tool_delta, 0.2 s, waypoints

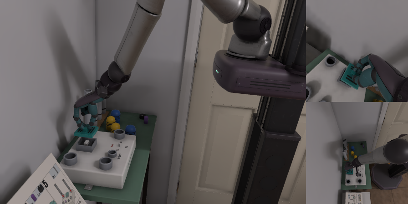R -206 433 793, 0 100 0, -99 0 10, 8, tips 16 35 124, 23 58 125, 6 57 125, -10 43 56, -22 42 51. Base. Camera 584, 3 38 93, 100 -8 0

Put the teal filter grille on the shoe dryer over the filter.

R501500528499500500492t502520492i498490496m499490495r500500500l500500500 B500500500
